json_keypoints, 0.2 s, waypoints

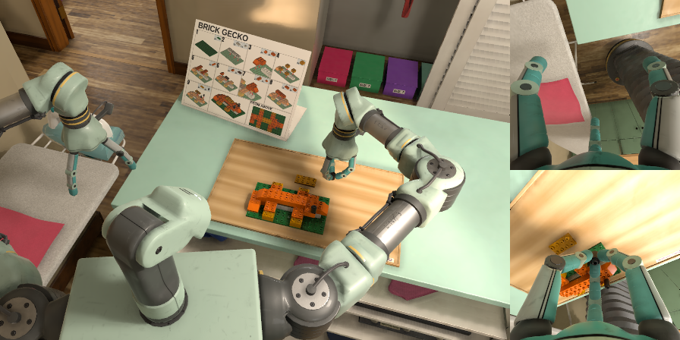R 506 -394 99, -6 2 -100, -99 -12 6, 11, tips 0 -13 146, 11 6 146, -12 7 146. L 450 218 235, 0 0 -100, 0 -100 0, 142, tips 0 82 147, 71 -41 147, -71 -41 147. Base. Camera -209 -106 970, 65 -6 -76, -7 -100 2
{"right": {"points": [513.3, -396.3, 219.0, 521.0, -392.1, 98.3, 490.7, -395.8, 100.1], "thumb": [0.0, -12.9, 146.0], "index": [11.1, 6.4, 146.5], "middle": [-12.4, 6.9, 146.2]}, "left": {"points": [450.5, 217.8, 354.9, 450.3, 136.9, 234.8, 450.2, 299.0, 235.0], "thumb": [0.0, 82.0, 146.6], "index": [71.1, -41.0, 146.5], "middle": [-71.1, -41.0, 146.5]}, "base": [0.0, 0.0, 0.000]}

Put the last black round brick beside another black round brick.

{"right": {"points": [474.0, -347.0, 220.2, 471.5, -341.3, 100.0, 451.9, -344.8, 101.9], "thumb": [0.0, -5.1, 142.1], "index": [0.2, 0.3, 140.5], "middle": [-2.0, 1.4, 140.7]}, "left": {"points": [450.3, 217.5, 354.9, 450.2, 136.6, 234.8, 450.2, 298.7, 235.0]}, "base": [0.5, 0.1, 0.000]}
